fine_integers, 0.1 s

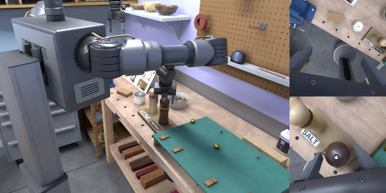R 513 -140 166, 30 22 -93, 58 -81 0, 71. L 555 290 468, 0 0 -100, 0 -100 0, 110. Base. Camera -319 -783 725, 65 61 -45, 69 -72 1
51322,-14000,16609,-28305,-9133,-5499,7132,55462,28956,46784,31414,1,-1,11000,0,0,0

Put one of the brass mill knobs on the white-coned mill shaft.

50636,-14673,17350,-28456,-9045,-5252,7132,55464,28978,46780,31411,-2,1,11000,-1,-1,3
